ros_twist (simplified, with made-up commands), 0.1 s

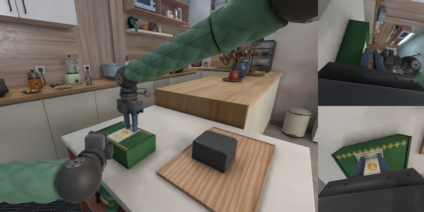R 610 327 86, 0 0 -100, 0 -100 0, 36. L 483 318 98, 70 71 -9, 13 0 99, 13. Base. Camera 251 -126 364, 73 61 -31, 64 -77 -1

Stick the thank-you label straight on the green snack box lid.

right_twist: {linear: {x: -0.062, y: -0.004, z: 0.041}, angular: {x: 0.00, y: 0.00, z: 0.00}}
right_gripper: {position: 0.036}
left_twist: {linear: {x: -0.095, y: -0.061, z: 0.064}, angular: {x: 0.00, y: 0.00, z: 0.00}}
left_gripper: {position: 0.053}
cmd_vel: {linear: {x: 0.000, y: 0.000}, angular: {z: 0.00}}
